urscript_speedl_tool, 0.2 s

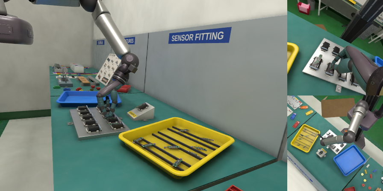R -121 248 680, 15 97 -16, -91 7 -41, 0, tips 14 40 124, 16 54 125, 7 44 66, -10 42 59, -21 41 53. Base. Camera 1096, 2 23 97, 100 -7 0

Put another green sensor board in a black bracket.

speedl(in_tool([0.000, 0.000, 0.000, 0.00, 0.00, 0.00]), a=5)
rq_move(255)
set_thumb([0.000, -0.031, 0.006])
set_index([-0.004, 0.029, 0.007])
set_middle([0.000, 0.000, 0.012])
set_ring([0.000, 0.000, 0.011])
set_little([0.000, -0.001, 0.015])
set_base([0.000, 0.000, 0.00])
